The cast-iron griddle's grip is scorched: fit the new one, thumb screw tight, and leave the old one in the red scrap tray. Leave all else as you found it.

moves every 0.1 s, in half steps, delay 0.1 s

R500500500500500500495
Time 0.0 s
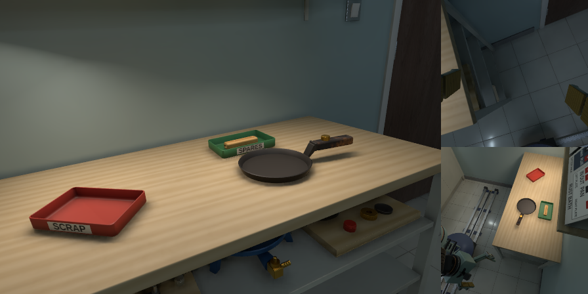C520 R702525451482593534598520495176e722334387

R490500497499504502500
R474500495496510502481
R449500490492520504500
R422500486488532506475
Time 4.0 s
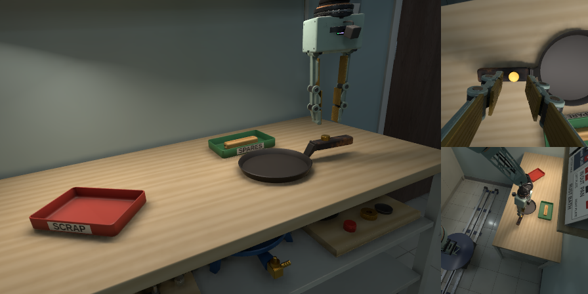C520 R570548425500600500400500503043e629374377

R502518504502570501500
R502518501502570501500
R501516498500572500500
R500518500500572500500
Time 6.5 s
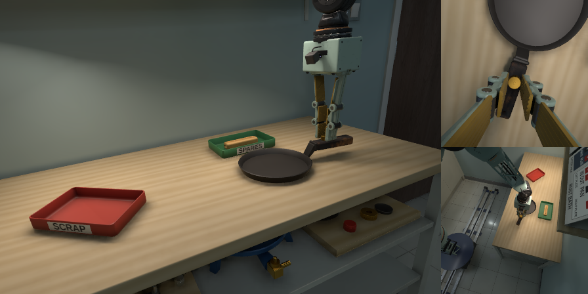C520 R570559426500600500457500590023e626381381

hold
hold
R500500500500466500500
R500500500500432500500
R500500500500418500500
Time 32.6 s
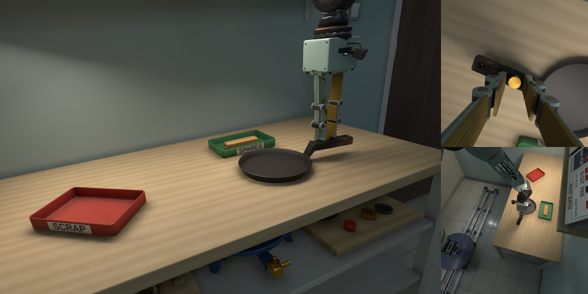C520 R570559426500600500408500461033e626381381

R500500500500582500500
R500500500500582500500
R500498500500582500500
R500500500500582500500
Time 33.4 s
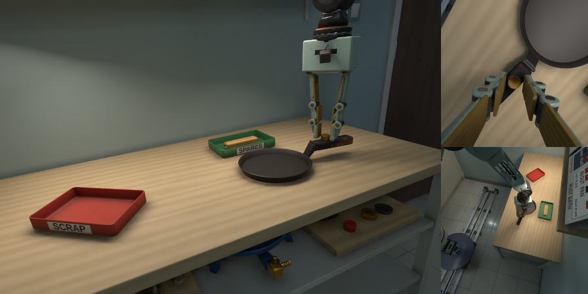C520 R570559426500600500432500574033e626381381

R500500500500582500500
R500500500500582500500
R500500500500580500500
R500500500500580500500
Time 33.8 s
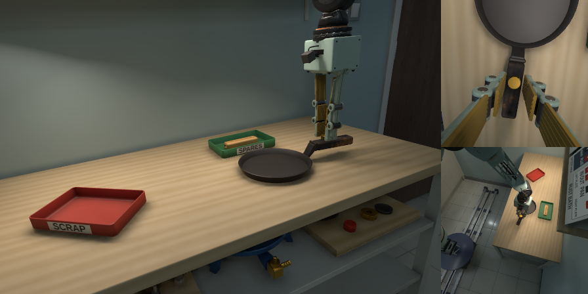C520 R570559426500600500487500599033e626381381

R500500500500582500500
R500500500500576500500
R500500500500548500500
hold
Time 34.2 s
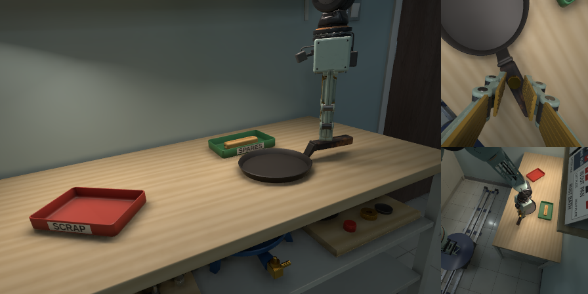C520 R570559426500600500543500590033e626381381

hold
hold
R500500500500500500480
hold
hold
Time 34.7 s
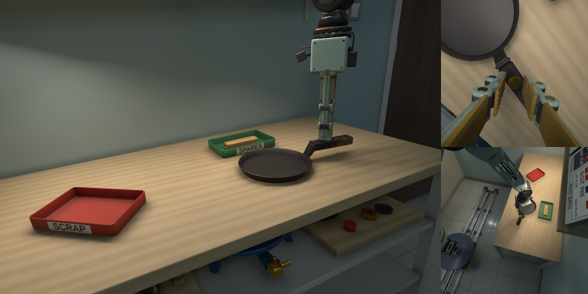C520 R570559426500600500545500589033e626381381

hold
hold
hold
R500500500500480500500
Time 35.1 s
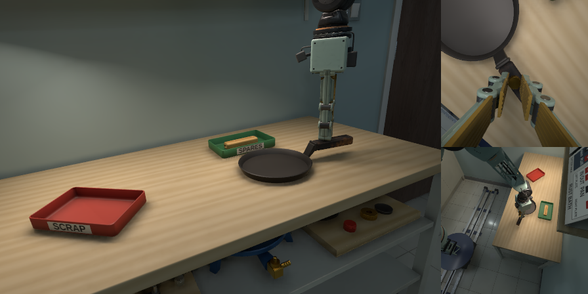C520 R570559426500600500545500589022e626381381

R500500500500448500500
R500500500500426500500
R500500500500420500500
R500500500500420500500
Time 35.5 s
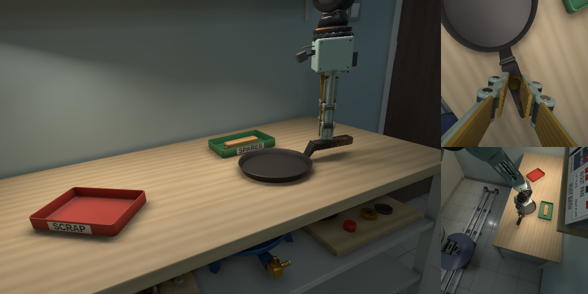C520 R570559426500600500506500600022e626381381

R500500500500418500500
R500500500500418500500
R500500500500418500500
R500500500500418500500
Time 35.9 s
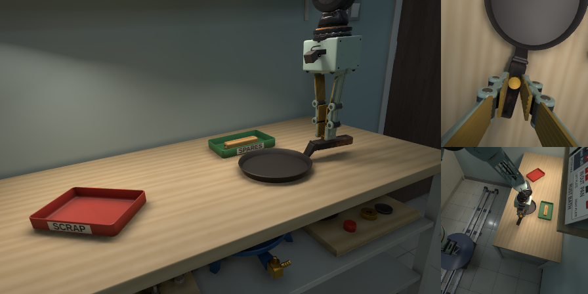C520 R570559426500600500448500585022e626381381

R500500500500418500500
R500500500500420500500
R500500500500420500500
R500500500500418500500
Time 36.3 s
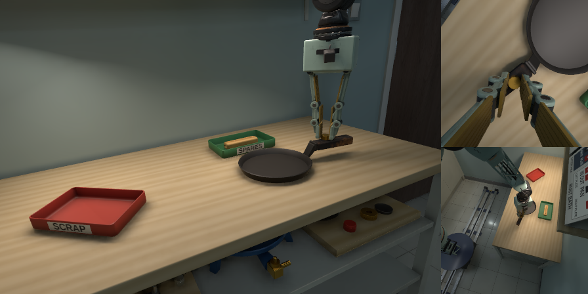C520 R570559426500600500408500540022e626381381

R500500500500418500500
R500500500500418500500
R500500500500418500500
R500500500500420500500
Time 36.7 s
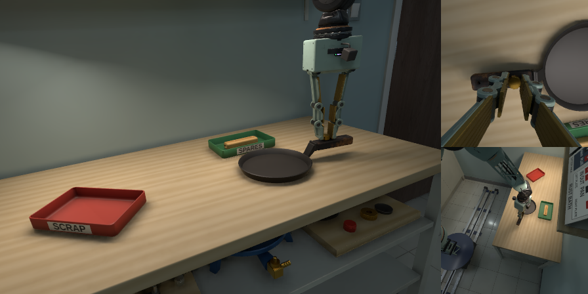C520 R570559426500600500402500479022e626381381

R500500500500418500500
R500500500500418500500
R500500500500418500500
R500500500500418500500
